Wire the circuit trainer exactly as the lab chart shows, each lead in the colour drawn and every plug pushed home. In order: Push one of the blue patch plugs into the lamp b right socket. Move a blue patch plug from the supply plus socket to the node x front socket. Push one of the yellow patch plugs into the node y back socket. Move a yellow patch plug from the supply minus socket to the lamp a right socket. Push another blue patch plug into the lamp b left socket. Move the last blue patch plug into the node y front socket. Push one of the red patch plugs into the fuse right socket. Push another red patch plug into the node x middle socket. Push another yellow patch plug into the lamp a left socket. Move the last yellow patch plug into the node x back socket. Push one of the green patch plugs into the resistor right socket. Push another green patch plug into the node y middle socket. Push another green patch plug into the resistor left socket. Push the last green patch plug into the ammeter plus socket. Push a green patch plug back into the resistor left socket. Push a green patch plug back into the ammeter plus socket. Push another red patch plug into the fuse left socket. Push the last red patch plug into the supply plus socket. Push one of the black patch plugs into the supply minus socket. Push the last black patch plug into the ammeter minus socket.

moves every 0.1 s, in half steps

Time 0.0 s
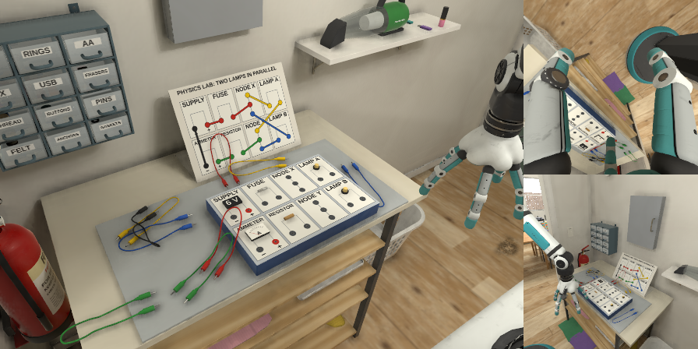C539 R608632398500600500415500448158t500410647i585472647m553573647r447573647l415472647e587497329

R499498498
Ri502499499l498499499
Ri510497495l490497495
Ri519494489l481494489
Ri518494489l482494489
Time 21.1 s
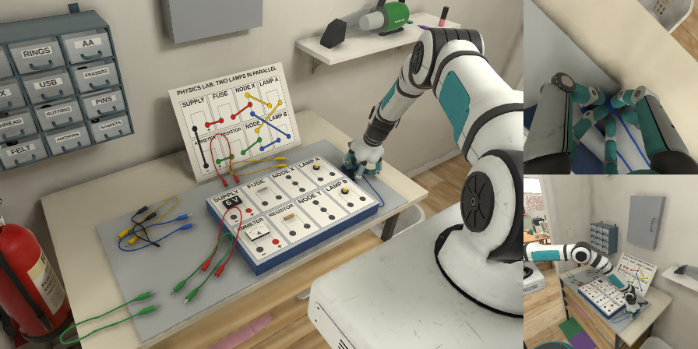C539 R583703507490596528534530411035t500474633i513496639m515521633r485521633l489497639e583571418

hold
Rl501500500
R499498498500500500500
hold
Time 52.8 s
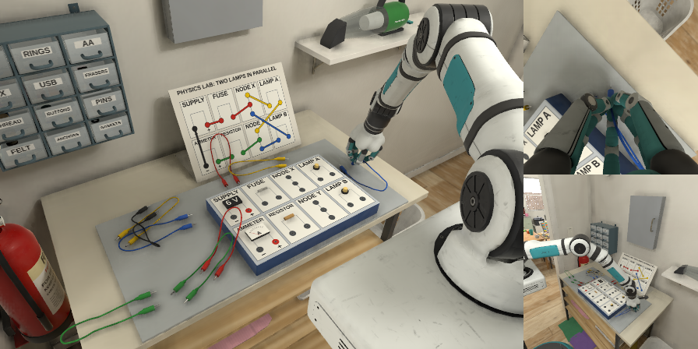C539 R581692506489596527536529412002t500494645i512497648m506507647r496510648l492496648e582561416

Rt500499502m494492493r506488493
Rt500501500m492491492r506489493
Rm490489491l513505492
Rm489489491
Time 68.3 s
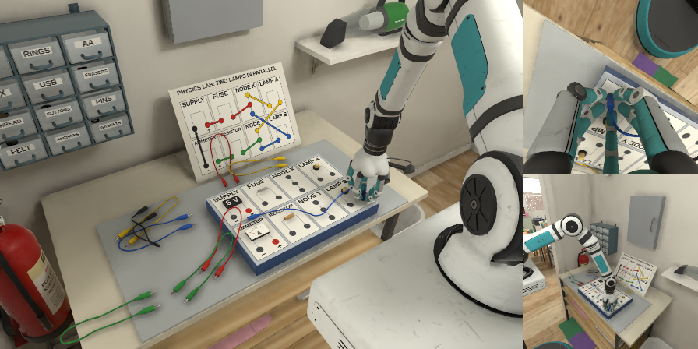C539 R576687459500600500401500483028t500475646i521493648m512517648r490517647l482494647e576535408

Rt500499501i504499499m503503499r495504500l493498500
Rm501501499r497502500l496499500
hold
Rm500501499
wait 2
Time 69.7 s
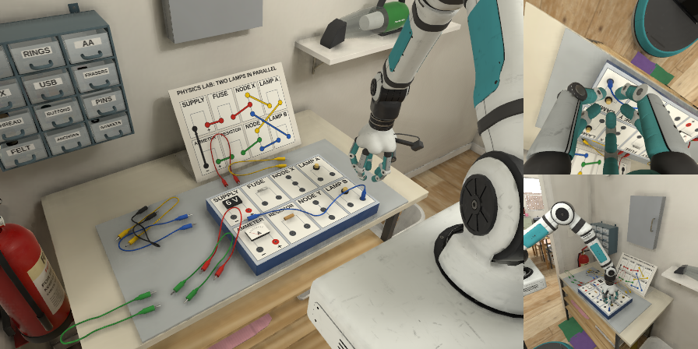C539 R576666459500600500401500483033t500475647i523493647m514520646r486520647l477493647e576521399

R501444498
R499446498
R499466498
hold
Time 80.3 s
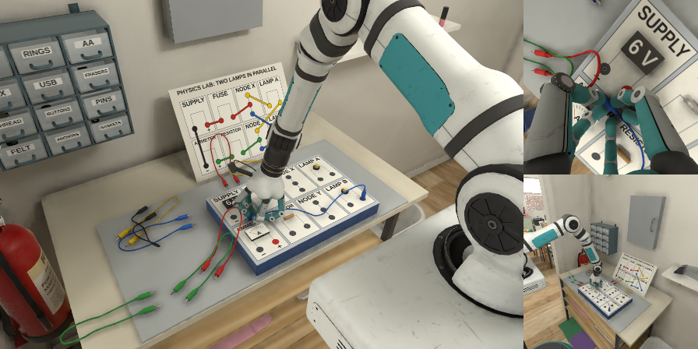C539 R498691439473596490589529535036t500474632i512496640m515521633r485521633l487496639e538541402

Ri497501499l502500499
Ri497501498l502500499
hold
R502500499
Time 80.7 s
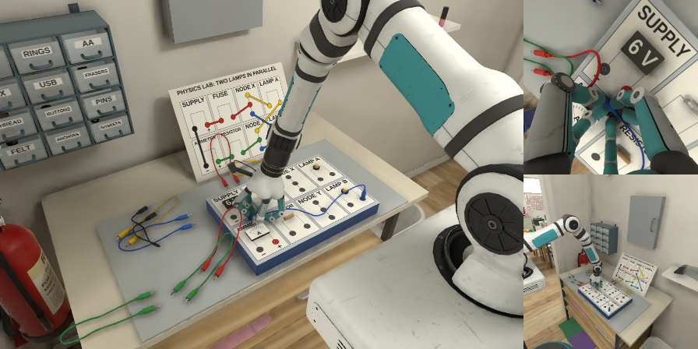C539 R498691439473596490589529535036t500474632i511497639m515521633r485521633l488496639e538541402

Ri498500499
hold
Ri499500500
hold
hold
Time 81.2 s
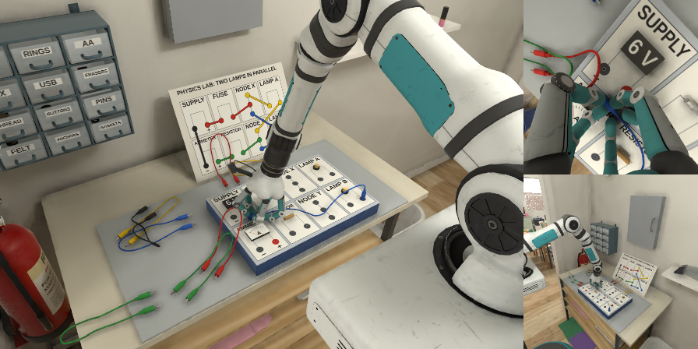C539 R498691439473596490589529535036t500474632i511497639m515521633r485521633l488496639e538542402

hold
R502502499
R502504499
R502504499
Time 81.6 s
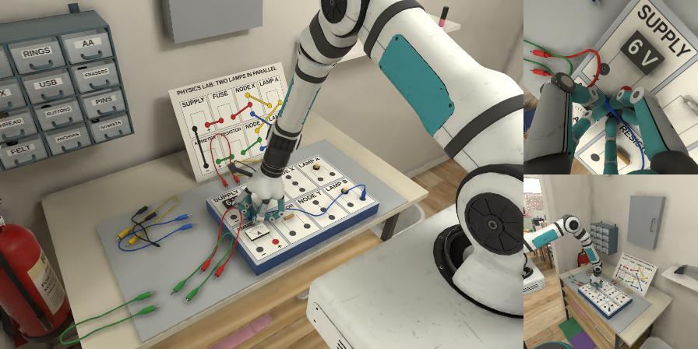C539 R498691439473596490589529535036t500474632i511497639m515521633r485521633l488496639e538542402

R502504499
hold
hold
hold
Ri492503499l508503500
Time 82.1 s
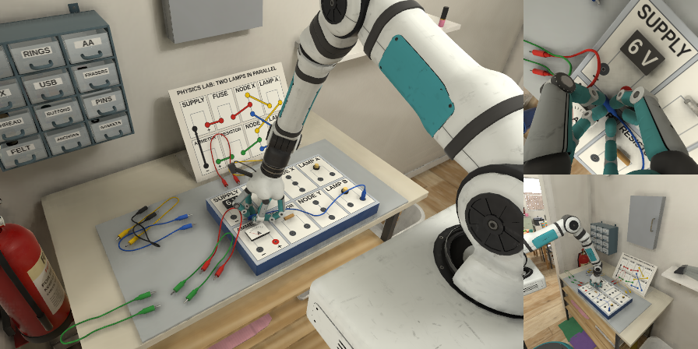C539 R498692439473596490589529535036t500474632i511496639m515521633r485521633l488496639e538542402

Ri489504494l510504496
hold
R503506497l511503493
Ri490502493
hold
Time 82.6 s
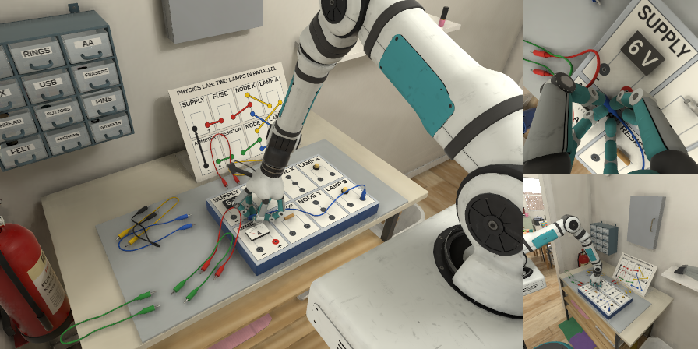C539 R498691439473596490589529535036t500474632i510498639m515521633r485521633l488497640e538542402

Rl510502494
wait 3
R504496499
R504486499
R504470499
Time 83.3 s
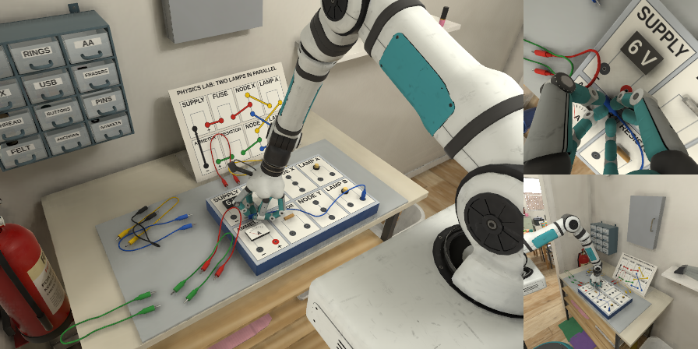C539 R499690439473596490589529535036t500474632i510499639m515521633r485521633l488498640e538541402

R502456499
R501450498
R501454498
R502472499
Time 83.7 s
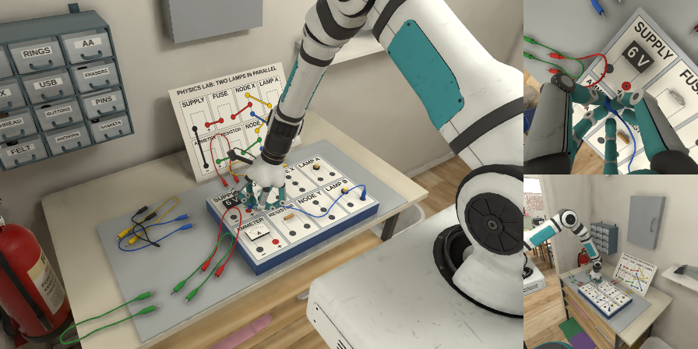C539 R498680439473596490589529535036t500474632i510499639m515521633r485521633l488498640e540534398

R502490499
hold
R502498499
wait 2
Rm501501504r499501504
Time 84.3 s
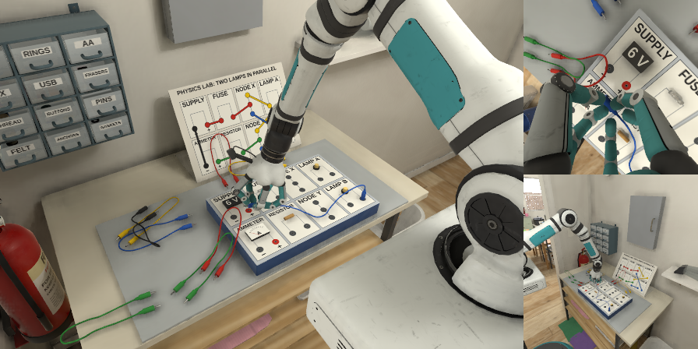C539 R498680439473596490589529535036t500474632i510499639m515521633r485521633l489498640e540533398

hold
Rm501501504r499501504
Rm502502504r498502504
Rm502503504r498503504
Rm502503504r498503504
Rm502504504r498504504
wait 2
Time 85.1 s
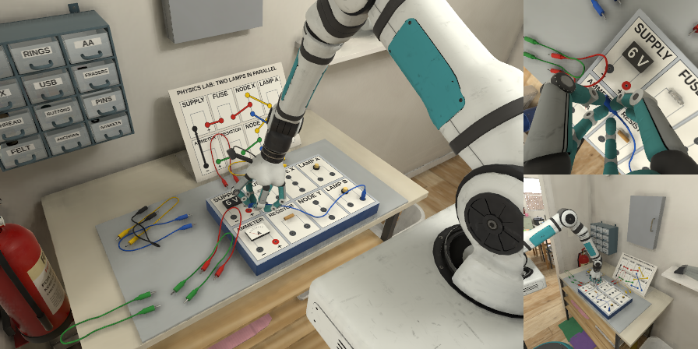C539 R498680439473596490589529535046t500474632i509499639m519527643r481527643l489498640e540533398

hold
Rm503504503r497504503
hold
Rm503503503r497503503
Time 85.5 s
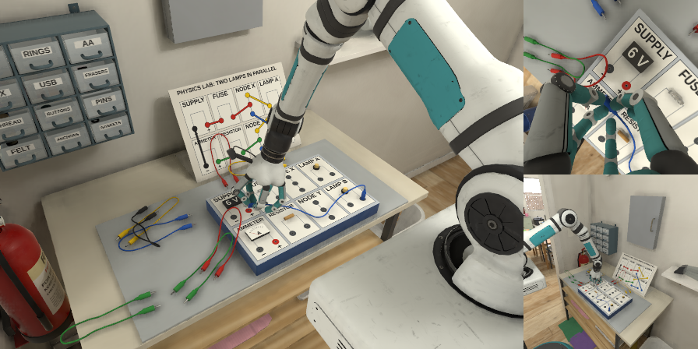C539 R498680439473596490589529535051t500474632i509499639m522530645r479530645l489498640e540533398

hold
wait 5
Rm495494502r505494502
hold
Rm495494502r505494502
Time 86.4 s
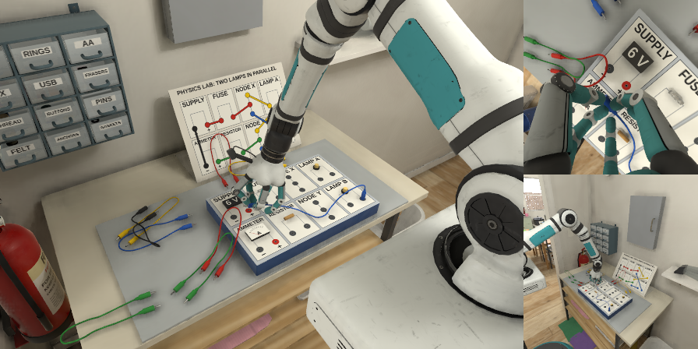C539 R498680439473596490589529535048t500474632i509499639m520528648r480528648l489498640e540533398

Rm495493501r505493501
Rm495493501r504493501
Rm495493501r504493501
Rm495493500r505493500
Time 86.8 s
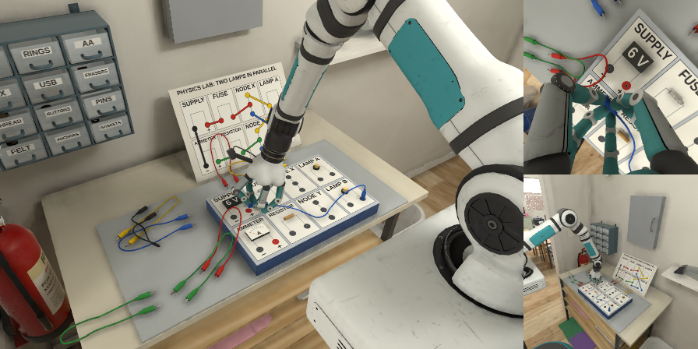C539 R498680439473596490589529535037t500474632i509499639m516522650r484522650l489498640e540533398

hold
hold
Rm494492498r506492498
Rm494491498r506491498
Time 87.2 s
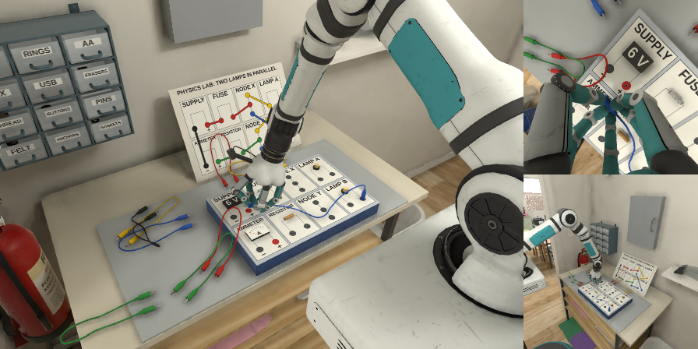C539 R498680439473596490589529535028t500474632i509499639m512516650r488516650l488498640e540533398

Rm494491497r507491497
Rm495493497r508490496
Rm492489494r509489494
Ri490503493m492490494r508491494
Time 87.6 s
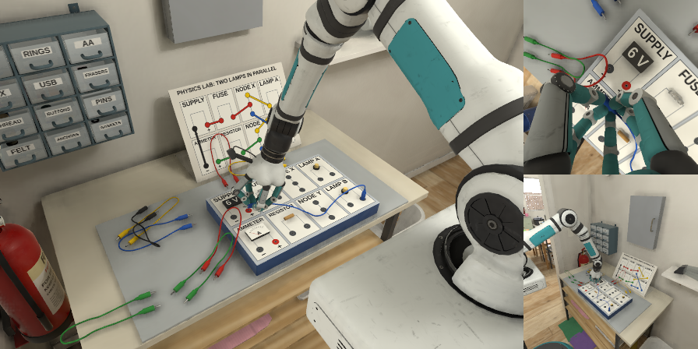C539 R498680439473596490589529535019t500474632i509497639m508509649r491510650l488497640e540533398

hold
hold
hold
Rt500509505i508498500m500499500r500500501l492498500
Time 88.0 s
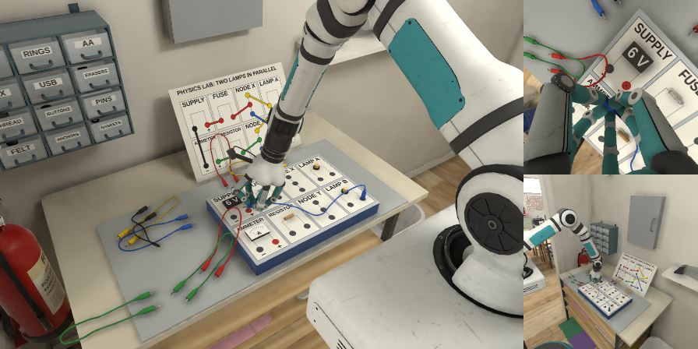C539 R498680439473596490589529535018t500474632i509496639m508508649r492510649l488496641e540533398

Rm500499500r500500501
Rt500510505m499500500r501500500l492498499
Rt500511503i511497504m499499499r501498498l492497501
Rt500510503i506498504m499499499l497499502
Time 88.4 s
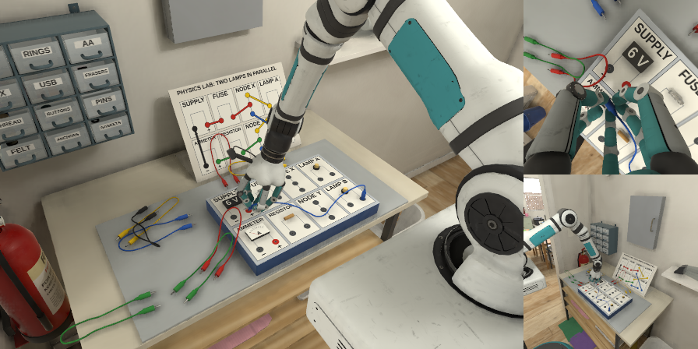C539 R498680439473596490589529535016t500482642i519493641m510510650r490513651l479493640e540533398

Rt500510502l499500502
Rt500511501i500500501m499499500r501494498
Rt500490505r501496499l502500500
Rt500479506
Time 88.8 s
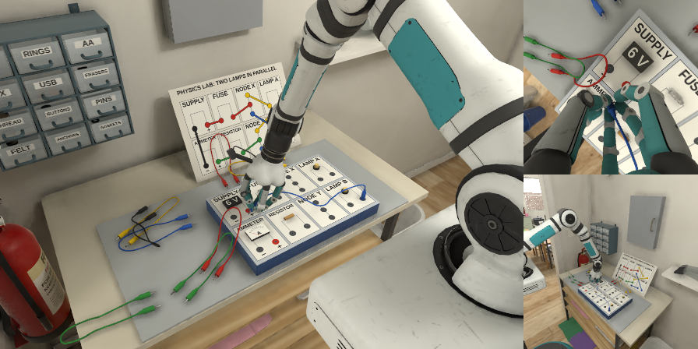C539 R498680439473596490589529535011t500488646i521493643m510510650r489511650l479493642e540533398

Rt500483503
hold
Rt500504498
Rt500507498
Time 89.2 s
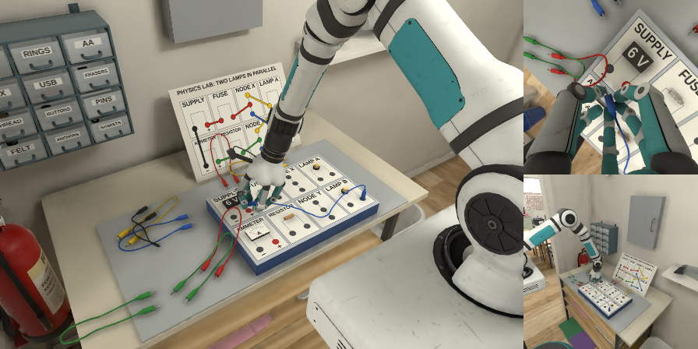C539 R498680439473596490589529535019t500474648i521493643m509509650r490508649l480493641e540533398

Rt500507499
Rt500511501i492503500m495496496r506496496l508503500
Rt500512500m494496496
Rt500512499m494496495
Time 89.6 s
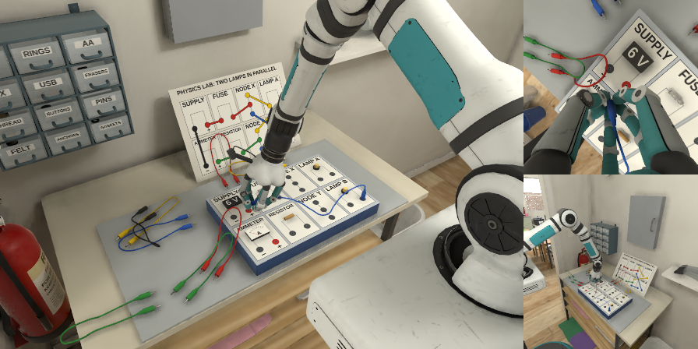C539 R498680439473596490589529535007t500484649i516496644m507508648r493506647l486495642e540533398

Rt500513498i492502500m494495495l508503500
Rt500514496i491500500m495496496l508503500
Rt500519493i491498500m493492494r503498498
Rt500525486i490495499m491488491l508503499
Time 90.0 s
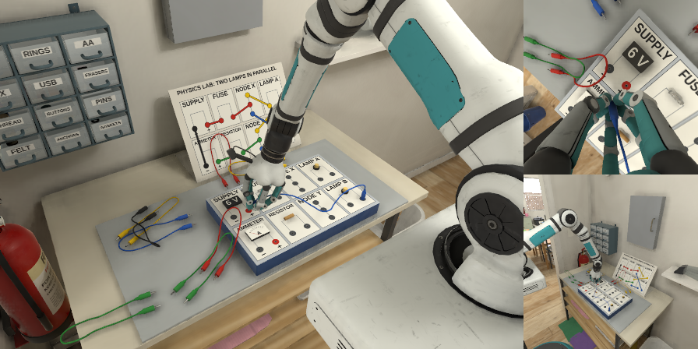C539 R498680439473596490589529535007t500488650i515499646m506511648r493508648l490496644e540533398

Rt500527481i488491499m491485490l506502500
hold
hold
Rt500493502i496507498l505499499
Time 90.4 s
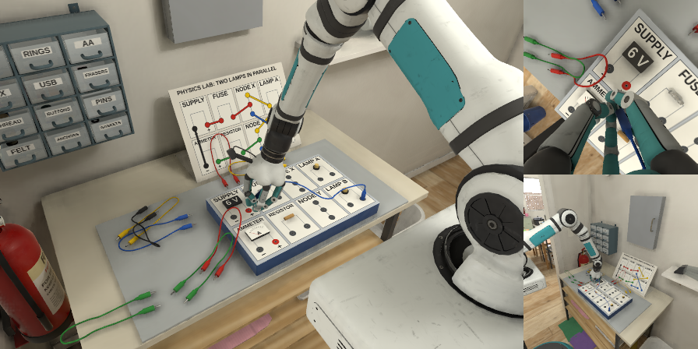C539 R498680439473596490589529535000t500502642i507489647m505508647r493511649l488498647e540533398

R501498498499500498500i498509498
R495498495505500486500
R488500493508498477500
R483500492511498472500
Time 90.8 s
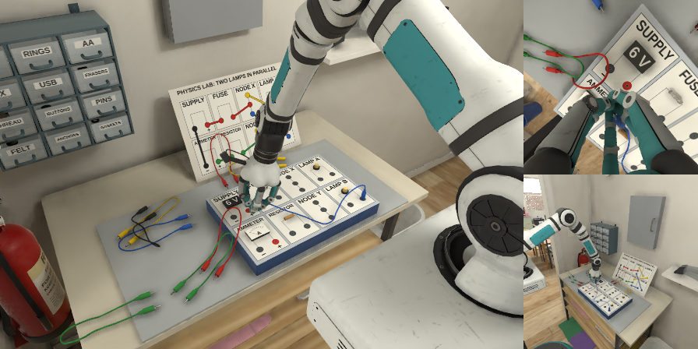C539 R497680438484598493591518537000t500497643i512491649m506506646r493509648l488495648e537532396

R486500494511500474500
R491498496508502485500
hold
hold
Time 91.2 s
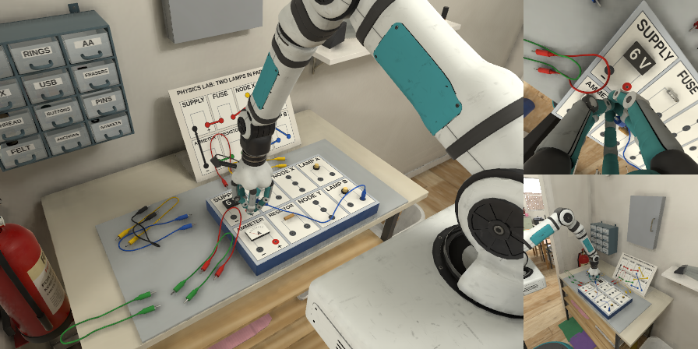C539 R495680437493600498593507537000t500497643i512492649m506506646r493509648l488495648e532533393

hold
hold
Ri497505497m493493494r502499498l504502498
Rt500489503i503504499m502506500r498503499l498501498
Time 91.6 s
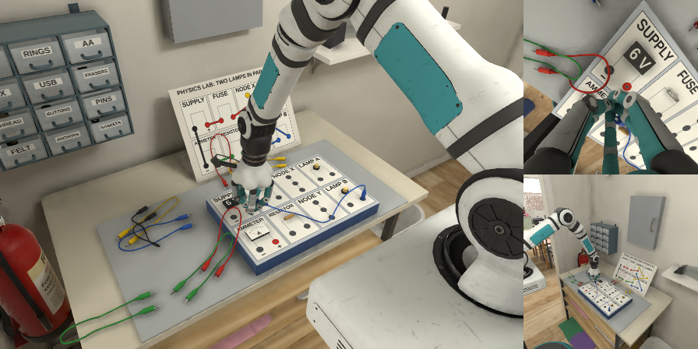C539 R495680437493600498593507537000t500497643i512492648m506506646r493509647l488495648e532533393

Ri502504498r499503499
Rl499501498
Rt500495502m501503501
hold
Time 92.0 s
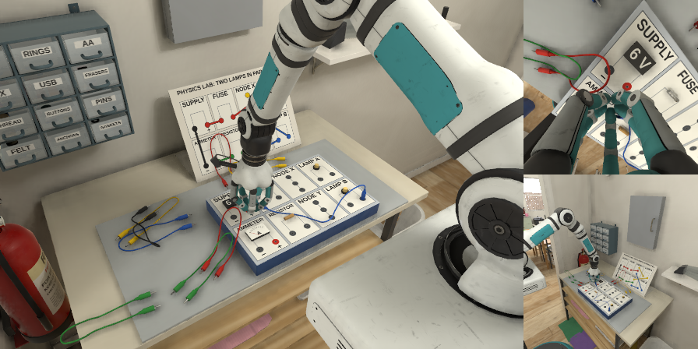C539 R495680437493600498593507537012t500486646i514496647m508511646r492511647l486496646e532533393

hold
hold
hold
hold
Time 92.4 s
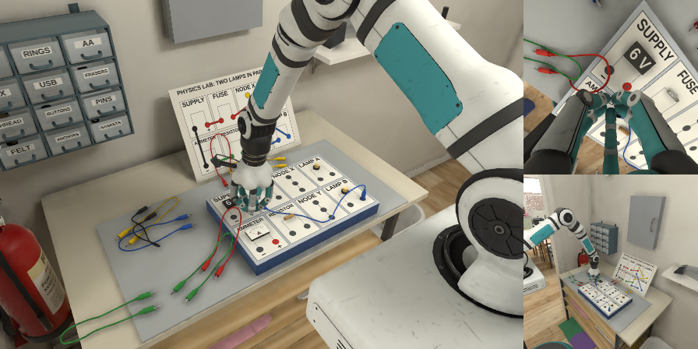C539 R495680437493600498593507537012t500486647i514496647m509512647r492511647l486496646e532533393

Rt500508499i492502499m495493499r504494499l508502499
hold
Rm495494498r504494498l507502499
hold
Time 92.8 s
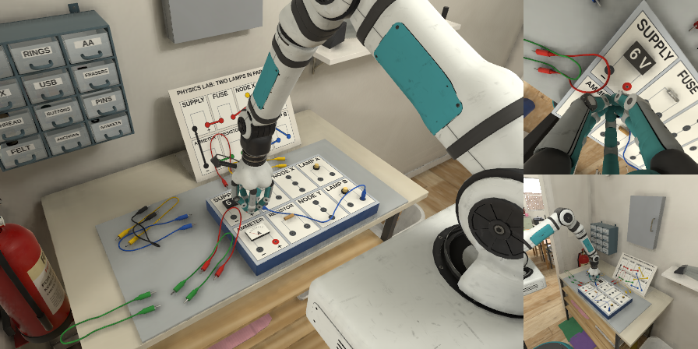C539 R495680437493600498593507537005t500490647i510497648m506509648r494509647l490497648e532533393

Rr503496498
Rm498496498
hold
Rr502496498
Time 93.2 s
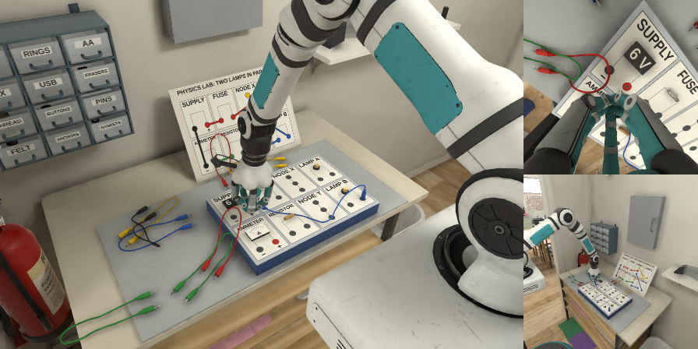C539 R495680437493600498593507537005t500490648i510497648m506509648r494509647l490497648e532533393

hold
hold
R502480499
R502464499
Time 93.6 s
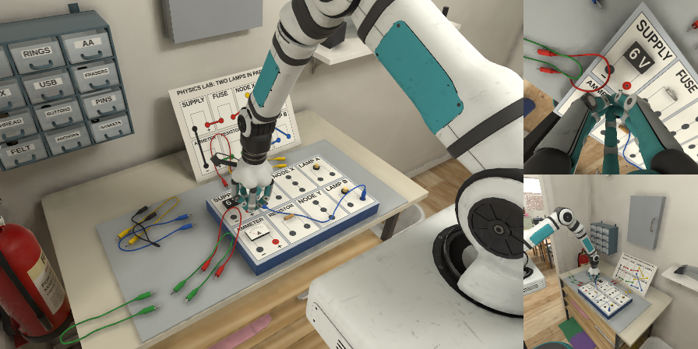C539 R495678437493600497593507537005t500490648i510497648m506509648r494509648l490497648e532532392

R502456499
R504462499
R504476499
hold
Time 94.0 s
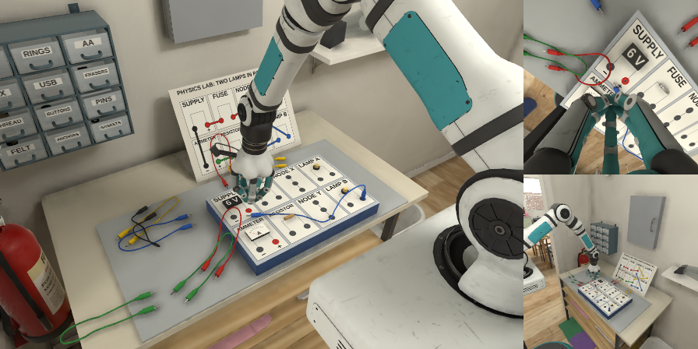C539 R495672437493600498593507537005t500490648i510497648m506509648r494509647l490497648e534527390

hold
hold
hold
R504490501t500500496i520494506m502502494r499502494l480494506
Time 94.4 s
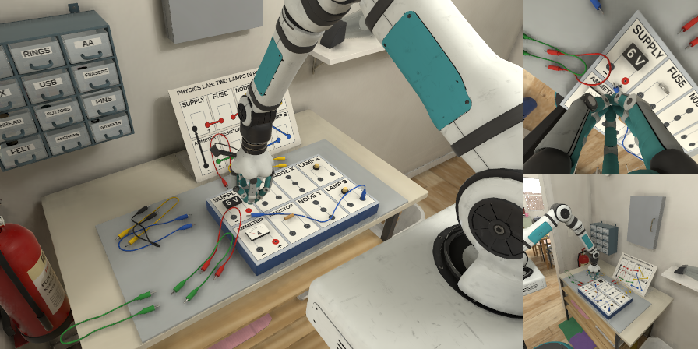C539 R495672437493600497593507537005t500490648i511497648m506509648r494509648l489497648e534527390

R504482501t500487487i571477501m509513488r491513488l429477501
R504478501t500485487i600468481l400468481
R506480500i582473476m508512491r492511491l418473477
R506480500t500492496i540487481m504506495
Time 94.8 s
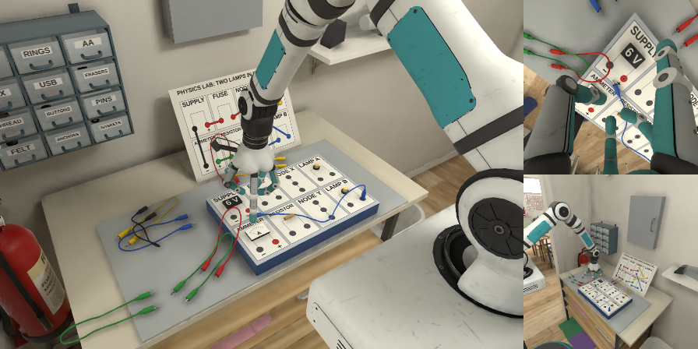C539 R496668438493600498593507537033t500476634i603467638m514520634r486519634l396466637e535524389

R506482500t500497499i511496492r498502497l485495488
Rt500500499i507498494
R504494499t500500499l496499496
Rl496499496
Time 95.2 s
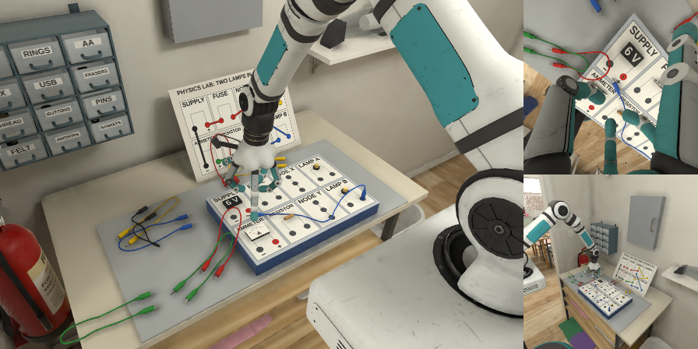C539 R496666438493600498593507537036t500474633i612464631m515521632r485521632l392465633e536523388

R502498499l496499496
Ri505498495l495498495
Ri496501504l506502505
Ri484505513
Ri484505513l516505512
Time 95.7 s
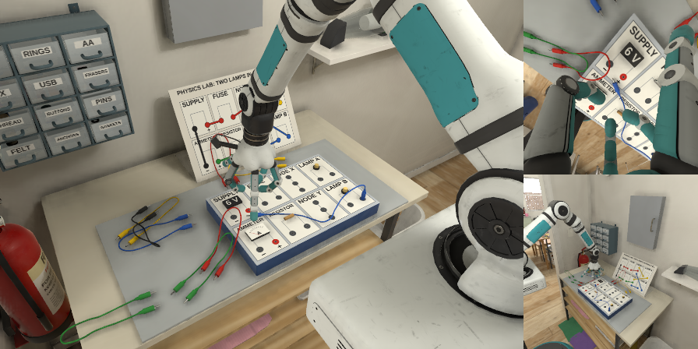C539 R496666438493600497593507537036t500474633i605466636m515521632r485521632l397467638e536523388

Ri484505512l517505511
Ri483506510l517506510
Ri482506509l518506509
Ri482506508l518506507
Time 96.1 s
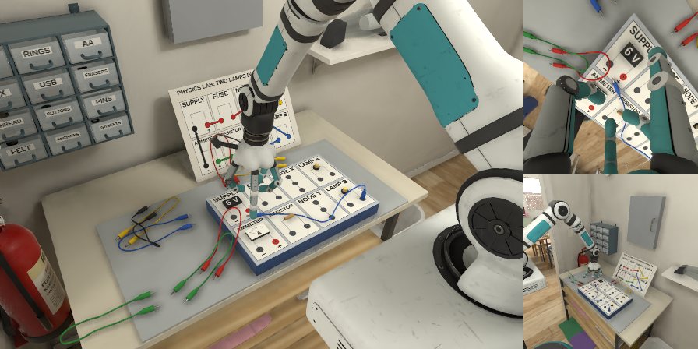C539 R496666438493600498593507537036t500474633i585473649m515521632r485521632l418473650e536523388

Ri481506507l517505506
Ri481506505l513504504
Ri485505504l511503502
Ri489503502l507502501
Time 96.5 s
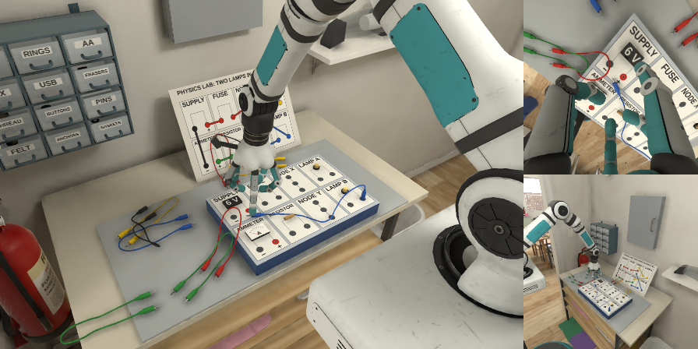C539 R496666438493600498593507537035t500475633i565479655m515521632r485521632l435479655e536523388

Ri492503501l505502500
R504500499499498502500l506502500
R506510500493490512500i495501500l506502500
R511522503487482527500i496501499l507502500
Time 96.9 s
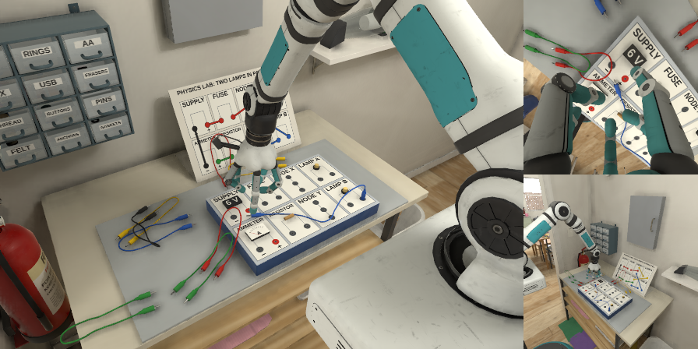C539 R497668438488599494590514541036t500474633i557481655m515521632r484521632l441481655e537523389

R514530505484478533500i496501499l507502500
R514538506490484525500i495502499l507502499
R512546505i494502499l506502499
R509536502499498502500i493502499l505502499
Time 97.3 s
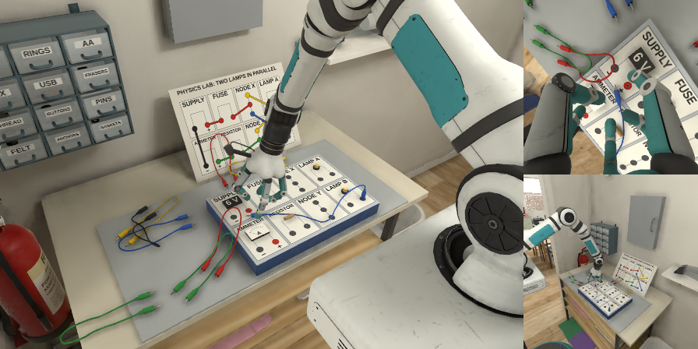C539 R499677439475596486583529548036t500474633i551483654m515521632r484521632l450483654e541531397

R504516499i494502499l506502499
Ri494502498l506502498
Ri495502498l505502498
Ri495502498l505502498
